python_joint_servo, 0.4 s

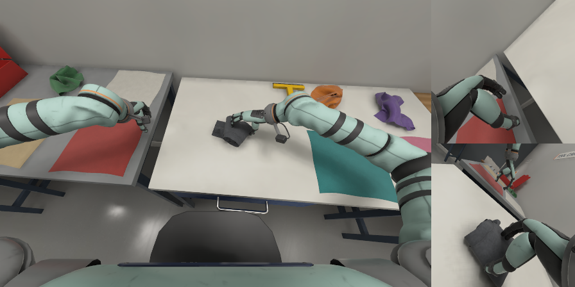R joints 49 58 -45 115 89 -55 5, 475 -101 864, 9 19 -98, 41 89 21, 61, tips 12 2 105, 18 76 105, 4 77 105. L joints 62 78 -55 131 74 -91 105, 474 242 903, 0 0 -100, -100 -10 0, 50, tips 13 -8 104, 18 -71 105, 4 -71 105. Torso joints 202. Base. Head 0 50. Camera 158 0 1306, 50 0 -87, 0 -100 0
right.servo_j([0.858, 1.015, -0.778, 2.008, 1.560, -0.952, 0.094])
right.gripper.move(0.061)
right.move_thumb(0.012, 0.002, 0.105)
right.move_index(0.018, 0.076, 0.105)
right.move_middle(0.004, 0.077, 0.105)
left.servo_j([1.074, 1.360, -0.965, 2.290, 1.298, -1.593, 1.838])
left.gripper.move(0.050)
left.move_thumb(0.013, -0.008, 0.104)
left.move_index(0.018, -0.071, 0.105)
left.move_middle(0.004, -0.071, 0.105)
torso.move(0.202)
base.move(0.000, 0.000, 0.000)
head.move(-0.001, 0.873)

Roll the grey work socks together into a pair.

right.servo_j([0.826, 0.980, -0.796, 1.974, 1.516, -0.923, 0.056])
right.gripper.move(0.062)
right.move_thumb(0.013, 0.003, 0.105)
